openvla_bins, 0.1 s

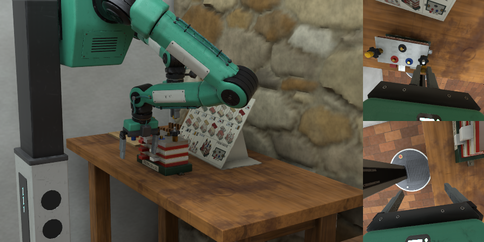R -148 109 1897, -11 93 36, 85 -10 52, 110. L -24 -25 2052, -1 98 21, 52 18 -83, 16. Base. Camera 1457, 0 -98 -21

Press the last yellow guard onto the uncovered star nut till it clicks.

128 128 128 128 128 128 255 126 132 128 132 130 121 0 128 128 128
